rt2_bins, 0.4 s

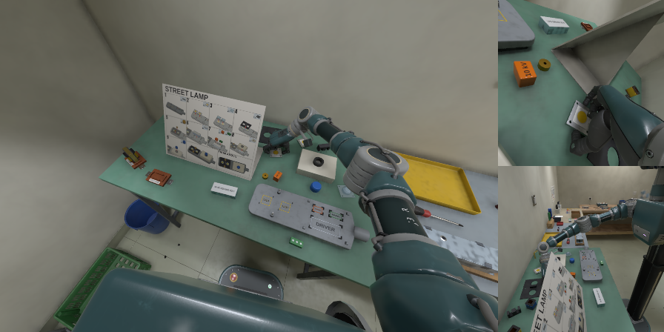R 634 -9 852, 0 1 -100, -19 98 0, 35, tips 15 12 111, 15 81 112, 6 43 74, -10 40 66, -21 39 60. Base. Camera 126 12 1461, 56 12 -82, 20 -98 0

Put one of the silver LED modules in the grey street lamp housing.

0 128 129 127 128 128 128 216 129 147 124 130 109 123 128 128 126 128 128 126 129 128 126 128 128 128
